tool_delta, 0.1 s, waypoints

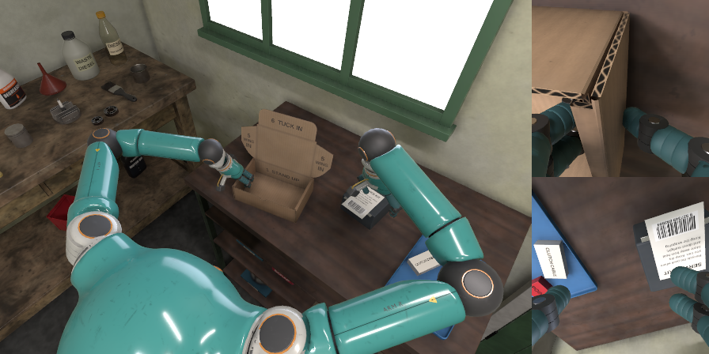R 272 709 532, 27 95 13, -45 1 89, 76, tips 0 -47 145, 12 46 146, -12 46 147. L -113 887 760, 31 91 29, -86 14 49, 6, tips 0 9 143, 12 -14 147, -12 -14 147. Base. Camera 1735, -3 75 66, 100 4 0

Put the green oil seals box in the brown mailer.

R516420497498512484508t500496500i500505500m500504500 L496498485500500499504t500502500i500497500m500497500 B501500500
